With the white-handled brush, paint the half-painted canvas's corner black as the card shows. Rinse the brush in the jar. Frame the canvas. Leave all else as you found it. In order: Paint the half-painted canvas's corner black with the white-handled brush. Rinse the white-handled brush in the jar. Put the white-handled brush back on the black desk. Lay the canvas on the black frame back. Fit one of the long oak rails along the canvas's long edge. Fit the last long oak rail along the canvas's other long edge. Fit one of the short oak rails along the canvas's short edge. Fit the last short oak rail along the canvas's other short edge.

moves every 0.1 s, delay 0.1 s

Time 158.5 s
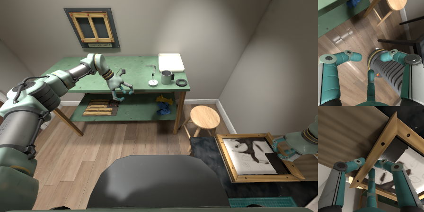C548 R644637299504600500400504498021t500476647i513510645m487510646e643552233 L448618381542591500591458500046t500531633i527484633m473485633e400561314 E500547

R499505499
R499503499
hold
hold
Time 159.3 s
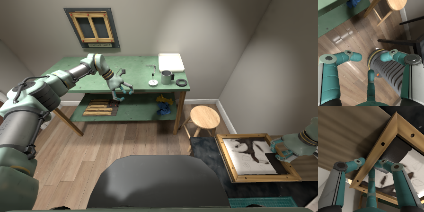C548 R644640299504600500400504498021t500476647i513510645m487510646e643552234 L448618381542591500591458500046t500531633i527484633m473485633e400561314 E500547

R499484499t500498500i502501500m498501500
R497473499t500497500i503501500m497501500
R494463499t500496500i504502500m496502500
R487452499t500490500i513506501m486507501e500497491
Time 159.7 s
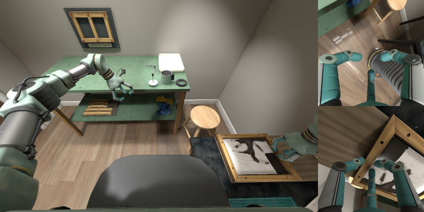C548 R644635299504600500400504498025t500473647i514511645m486511646e643552232 L448618381542591500591458500046t500531633i527484633m473485633e400561314 E500547

R480445499t500483499i520510501m479510501e501498492
R475441499i520510501m480510501e500499496
R474441498m487506500
R478450498i507503500
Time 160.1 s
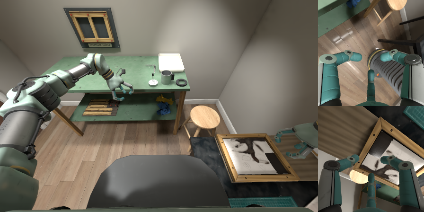C548 R638617299504600501400504498062t500457647i532519646m468520647e643550228 L448618381542591500591458500046t500531633i527484633m473485633e400561314 E500547

R482461498
R489477499
hold
hold
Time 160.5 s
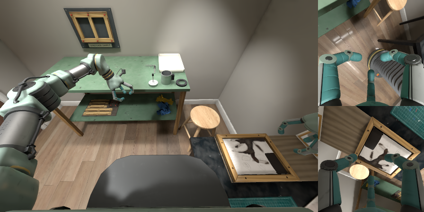C548 R632603299504600501400504498073t500455646i538522646m462522647e643550229 L448618381542591500591458500046t500531633i527484633m473485633e401561314 E500547

hold
hold
hold
hold
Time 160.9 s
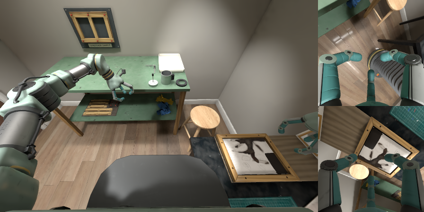C548 R632602299504600500400504498073t500455646i539522646m461522647e643549229 L448618381542591500591458500046t500531633i527484633m473485633e400561314 E500547

hold
hold
hold
hold
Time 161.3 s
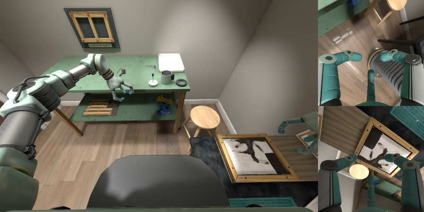C548 R632602299504600500400504498073t500455646i539522646m461522647e643549229 L448618381542591500591458500046t500531633i527484633m473485633e400561314 E500547

hold
hold
hold
hold
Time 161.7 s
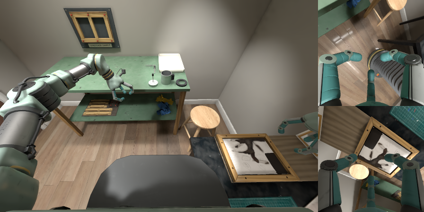C548 R632602299504600500400504498073t500455646i539522646m461522647e643549229 L448618381542591500591458500046t500531633i527484633m473485633e400561314 E500547

hold
hold
hold
hold
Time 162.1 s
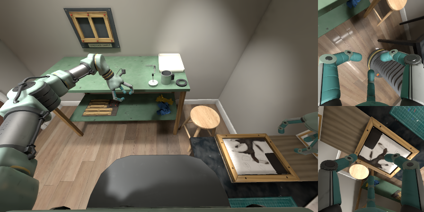C548 R632602299504600500400504498073t500455646i539522646m461522647e643549229 L448618381542591500591458500046t500531633i527484633m473485633e400561314 E500547

done
